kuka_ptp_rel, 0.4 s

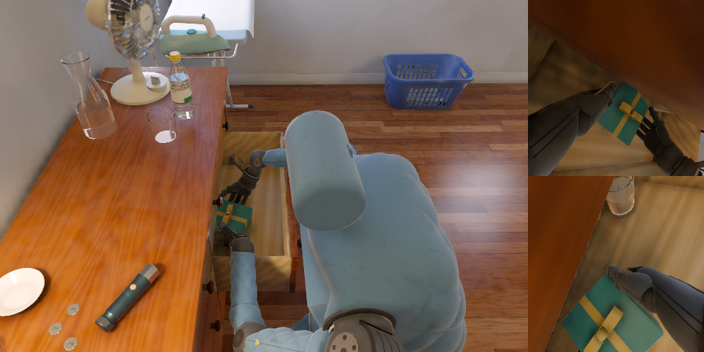R joints -16 45 25 103 70 -59 90, 438 -473 98, 43 75 -50, 11 -60 -79, 16, tips 71 88 86, 30 117 116, 6 124 123, -19 117 118. L joints 59 -18 -90 66 30 -33 149, 399 -365 149, -24 -96 -14, -56 2 83, 28, tips 58 -103 74, 33 -143 97, 6 -153 101, -22 -144 97. Torso joints 110. Camera 312 503 1184, 0 -73 -69, -100 1 0

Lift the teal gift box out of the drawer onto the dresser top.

R: PTP_REL {A1 -0.31, A2 -0.13, A3 0.36, A4 0.59, A5 -0.32, A6 -0.11, A7 0.87}
R: GRIP(15.7)
L: PTP_REL {A1 -1.45, A2 -1.95, A3 1.29, A4 -3.18, A5 0.20, A6 0.60, A7 -2.68}
L: GRIP(27.8)
